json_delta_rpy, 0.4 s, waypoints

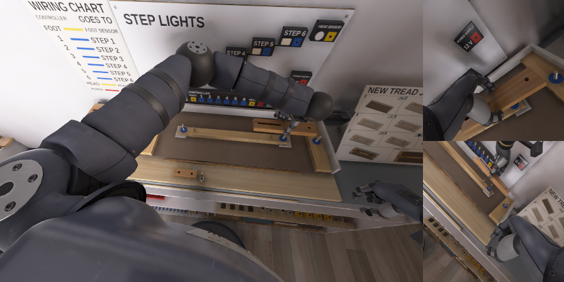R 397 -314 993, 0 0 -100, 84 55 0, 8, tips 15 30 125, 15 63 126, 6 43 74, -10 40 66, -21 39 59. L 586 -54 1001, -1 0 -100, -94 -34 1, 47, tips 15 -17 124, 24 -78 126, 6 -78 125, -10 -43 56, -22 -42 51. Base. Head 26 56. Camera 114 31 1470, 50 25 -83, 44 -90 0

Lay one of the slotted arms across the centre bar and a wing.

{"right": {"position": {"x": 0.3, "y": -0.2, "z": -0.5}, "rotation": {"roll": 0.0, "pitch": 0.0, "yaw": -0.1}, "grip": 0.09, "thumb": {"thumb_x": 0.0, "thumb_y": 0.1, "thumb_z": 0.0}, "index": {"index_x": -0.5, "index_y": 1.4, "index_z": -0.2}, "middle": {"middle_x": -0.1, "middle_y": 0.1, "middle_z": -0.1}, "ring": {"ring_x": 0.0, "ring_y": 0.0, "ring_z": -0.5}, "little": {"little_x": -0.2, "little_y": 0.5, "little_z": -0.5}}, "left": {"position": {"x": 17.4, "y": -58.3, "z": -8.0}, "rotation": {"roll": -0.3, "pitch": -0.5, "yaw": 0.3}, "grip": 0.33, "thumb": {"thumb_x": 1.2, "thumb_y": -20.7, "thumb_z": -4.0}, "index": {"index_x": -0.8, "index_y": 10.5, "index_z": -1.3}, "middle": {"middle_x": -0.7, "middle_y": 10.4, "middle_z": -2.1}, "ring": {"ring_x": -0.1, "ring_y": -0.3, "ring_z": -0.2}, "little": {"little_x": 0.4, "little_y": 0.0, "little_z": 0.0}}, "base": {"forward": 0.0, "left": 0.0, "turn_left": 0.1}, "head": {"pan": -0.2, "tilt": 0.0}}
